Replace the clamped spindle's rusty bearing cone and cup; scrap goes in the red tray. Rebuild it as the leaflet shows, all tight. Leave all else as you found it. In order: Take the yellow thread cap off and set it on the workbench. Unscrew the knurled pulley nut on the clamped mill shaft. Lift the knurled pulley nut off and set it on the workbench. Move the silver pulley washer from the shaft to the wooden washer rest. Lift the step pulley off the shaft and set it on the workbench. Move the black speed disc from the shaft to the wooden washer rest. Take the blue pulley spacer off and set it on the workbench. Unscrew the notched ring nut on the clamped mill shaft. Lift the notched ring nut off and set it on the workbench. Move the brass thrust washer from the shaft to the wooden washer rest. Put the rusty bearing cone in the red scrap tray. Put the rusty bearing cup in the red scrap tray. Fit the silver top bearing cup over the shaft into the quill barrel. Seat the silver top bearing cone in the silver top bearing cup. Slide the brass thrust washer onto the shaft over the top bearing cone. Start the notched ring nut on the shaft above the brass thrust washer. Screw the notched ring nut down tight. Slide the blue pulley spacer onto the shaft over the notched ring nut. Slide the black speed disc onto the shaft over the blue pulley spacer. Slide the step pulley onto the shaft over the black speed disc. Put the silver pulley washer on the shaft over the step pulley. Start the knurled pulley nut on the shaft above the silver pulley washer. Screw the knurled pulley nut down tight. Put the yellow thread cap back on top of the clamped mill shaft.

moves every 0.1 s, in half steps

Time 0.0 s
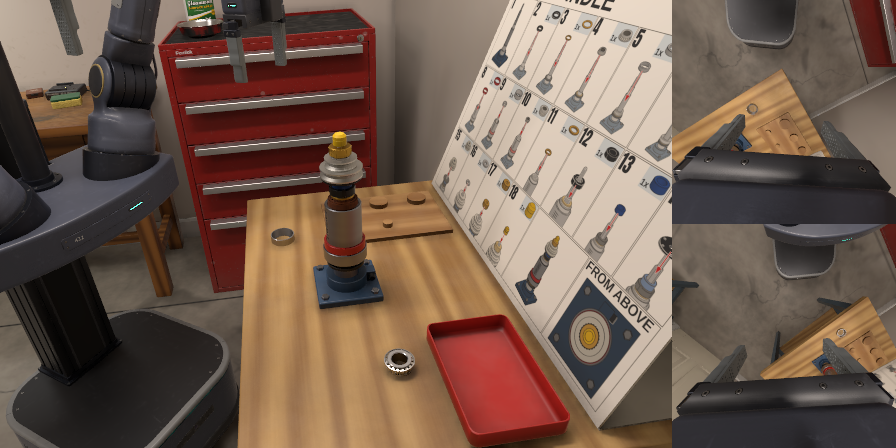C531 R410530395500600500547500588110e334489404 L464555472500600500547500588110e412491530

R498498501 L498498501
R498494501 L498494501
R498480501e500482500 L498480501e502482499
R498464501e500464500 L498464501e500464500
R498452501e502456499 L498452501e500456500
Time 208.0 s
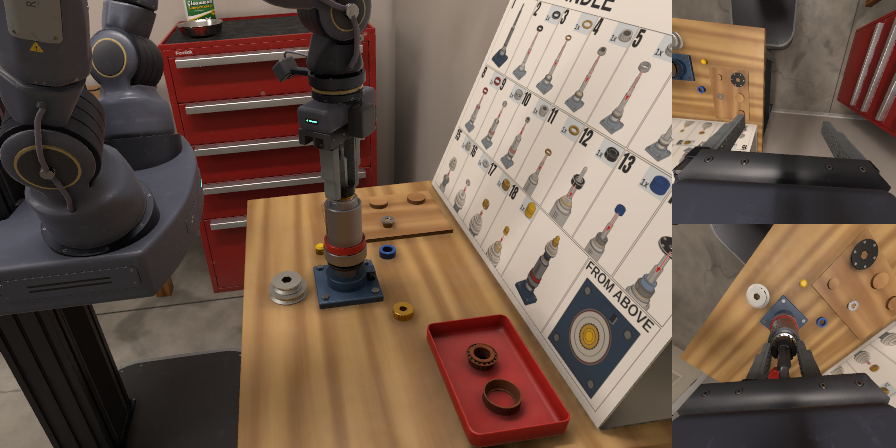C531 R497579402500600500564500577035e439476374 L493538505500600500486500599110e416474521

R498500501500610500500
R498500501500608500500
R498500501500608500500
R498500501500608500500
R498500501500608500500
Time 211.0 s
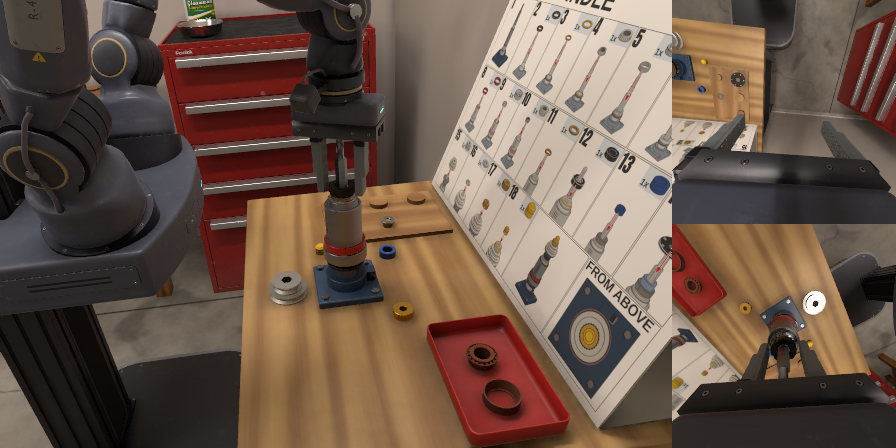C531 R497579402500600500405500532043e440478368 L493538505500600500486500599110e416474521

R498498501500390500500
R498498501500392500500
R499500498500394500500e505512481
R499500498500392500500
R497498499500392500500
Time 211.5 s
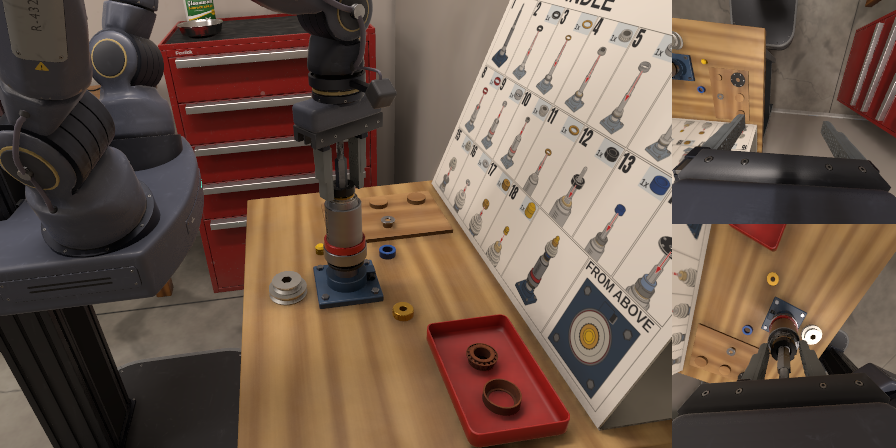C531 R497579402500600500429499430043e442481364 L493538505500600500486500599110e416474521

R498498501502392499500
R498500501502392499500
R498500501500390500500
R498498501500400500500
R498498501500438500500
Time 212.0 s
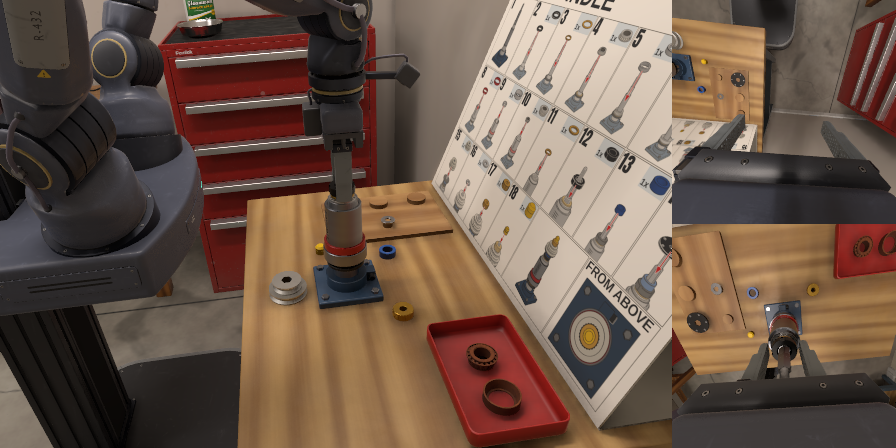C531 R497579402500600500516500401043e443483360 L493538505500600500486500599110e416474521

hold
hold
R498498501500500500460
R498498501499500498460
R498498501499500498460
hold
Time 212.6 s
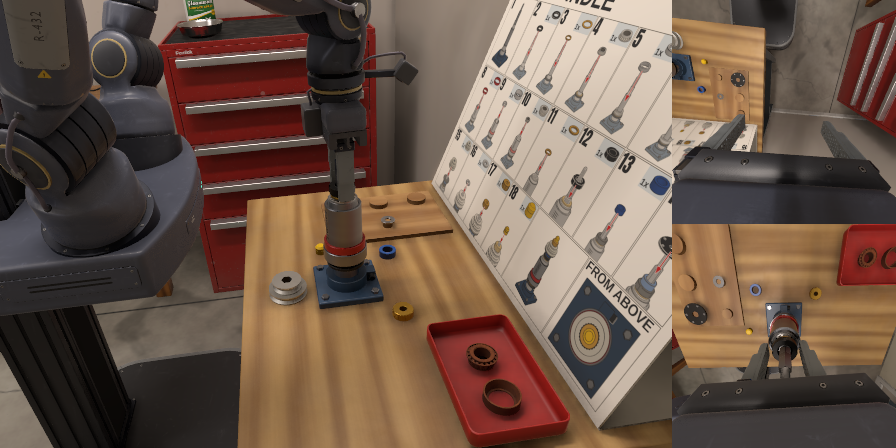C531 R497579402500600499520499402037e443483360 L493538505500600500486500599110e416474521

R497500499500500500462
hold
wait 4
R498500501502544499500
R498500501502590499500
R498500501502606499500
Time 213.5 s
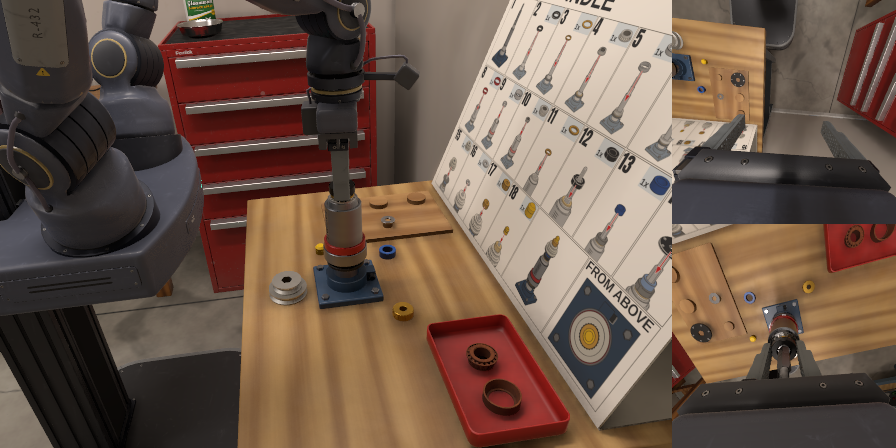C531 R497579402500600499487500401035e442482362 L493538505500600500486500599110e416474521

R498500501502606499500
R498500501502608499500
R498500501502610499500
R498500501502608499500
R498500501502606499500
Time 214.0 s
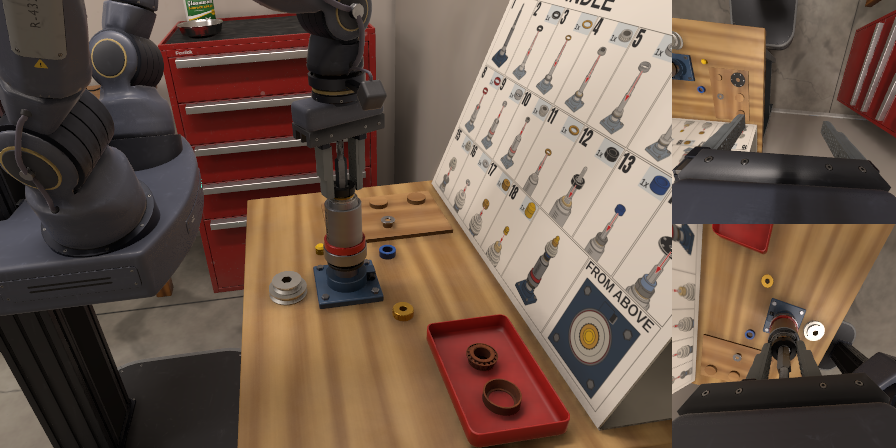C531 R497579402500600500410500457035e441480366 L493538505500600500486500599110e416474521

R498500501500606500500
R498500501500608500500
R498500501499608498500
R498500501499608498500
R498500501499608498500
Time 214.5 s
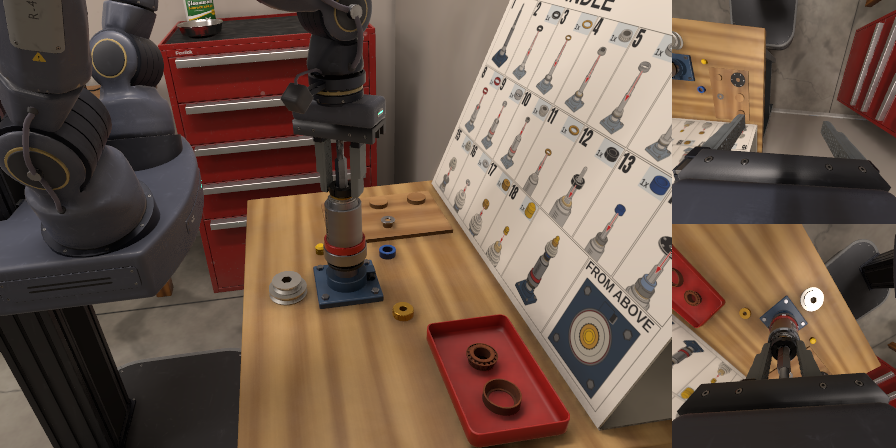C531 R497579402500600500415500552035e440478369 L493538505500600500486500599110e416474521

R498500501499608498500
R498500501499606498500
R498500501500606500500
R498500501500608500500e502496506
R498500501499606498500
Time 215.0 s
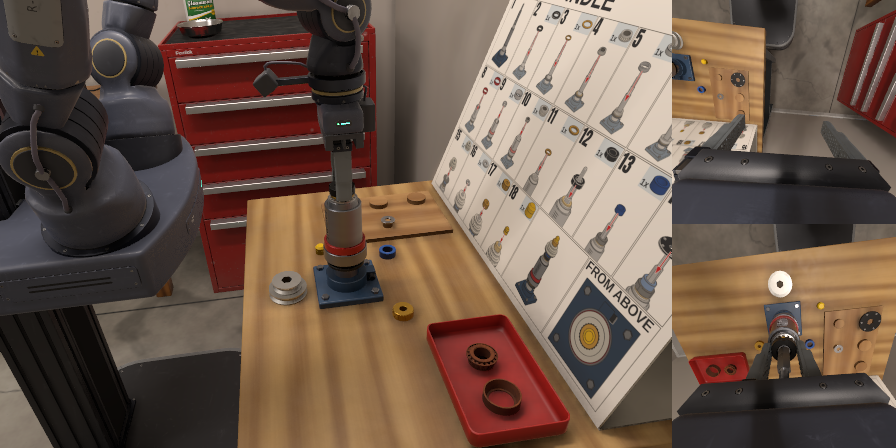C531 R497579402500600500499500600035e439477372 L493538505500600500486500599110e416474521

R498500501500606500500
R498500501500608500500
R498500501500608500500
R498500501500610500500
R498500501500606500500
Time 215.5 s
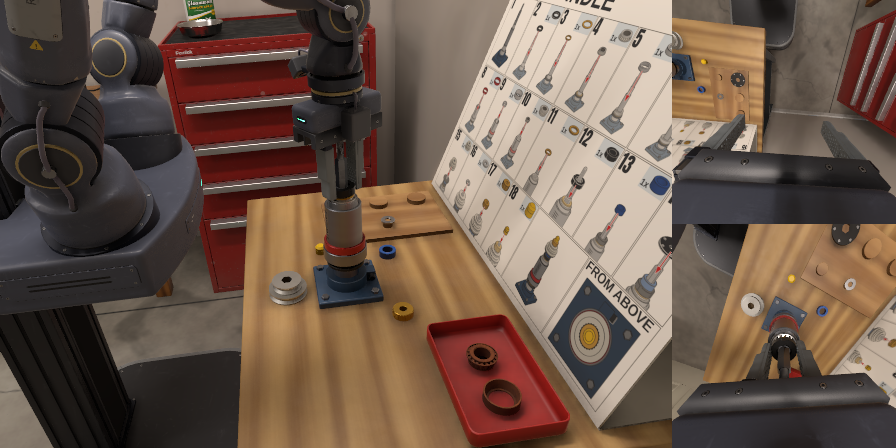C531 R497579402500600500583500556035e439475375 L493538505500600500486500599110e416474521

R498500501500602500500
R498500501500564500500
R498498501500524500500
R497498499500508500500
hold
hold
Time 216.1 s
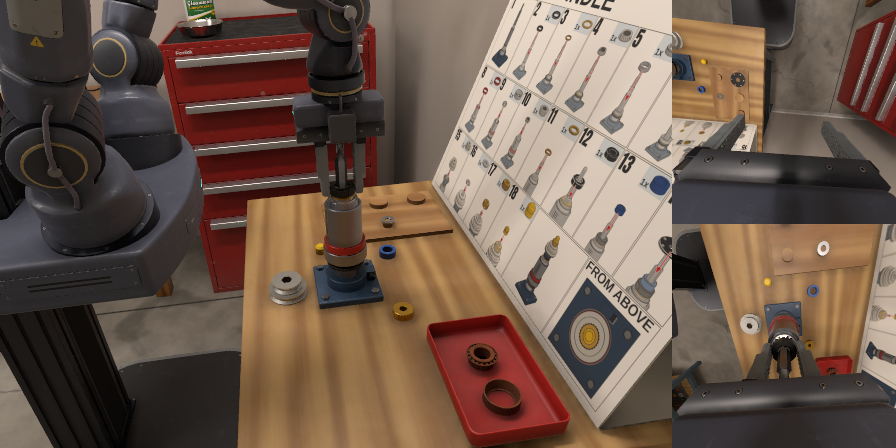C531 R497579402500600500599500512034e439475377 L493538505500600500486500599110e416474521

hold
hold
hold
hold
R497498499500504500514
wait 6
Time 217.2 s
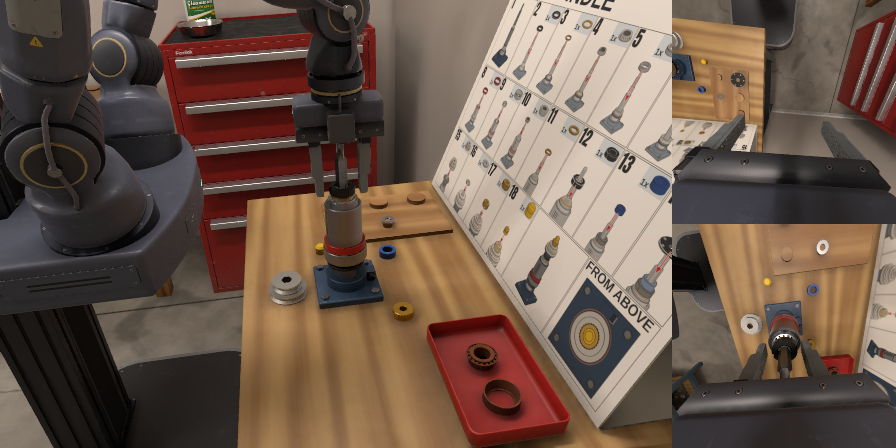C531 R497579402500600500600500510048e438475377 L493538505500600500486500599110e416474521

hold
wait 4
R498484501500484500500
R498466501500468500500
R498440501500462500500
R500420500500460500500
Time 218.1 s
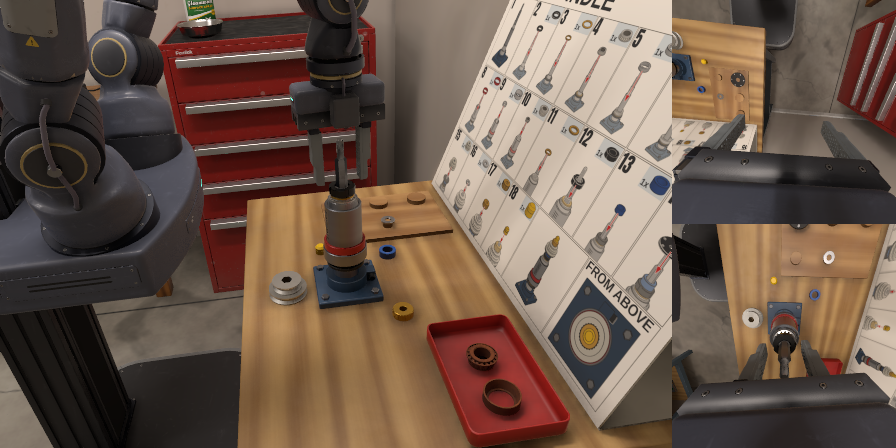C531 R497572402500600500596500528048e435474376 L493538505500600500486500599110e416474521

R501408502500460500500
R502412506500462500496
R516432519500462500500
R532460537500462500500
R543494549500462500500
